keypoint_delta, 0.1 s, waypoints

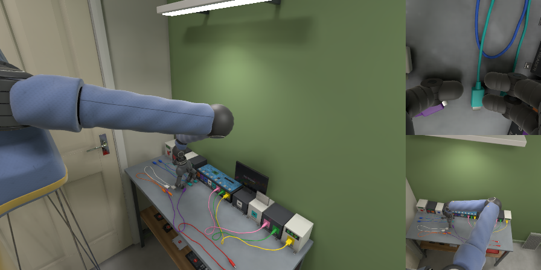R -88 807 1035, 14 98 15, 65 -21 73, 24, tips 0 -24 158, 15 23 160, -15 22 160. Base. Camera 814, 1 41 91, 100 -1 0

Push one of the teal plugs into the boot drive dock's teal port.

R490502489502498504497500497t500499501i500500500m500499500 B500500500
